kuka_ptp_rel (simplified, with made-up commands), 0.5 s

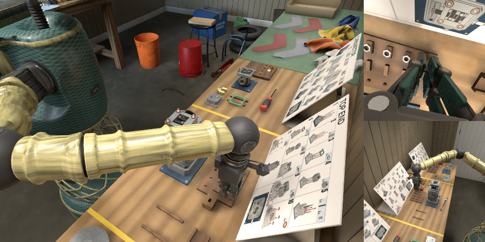R joints 111 42 65 82 -73 -82 -130, 864 -293 52, 0 0 -100, -24 -97 0, 8. Torso joints 464. Base. Camera 877 -678 655, -27 70 -66, 94 33 -4

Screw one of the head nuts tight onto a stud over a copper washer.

PTP_REL {A1 7.01, A2 2.59, A3 4.01, A4 6.01, A5 2.25, A6 -7.90, A7 -6.94}
GRIP(7.2)
SET_torso({t1 -0.9})
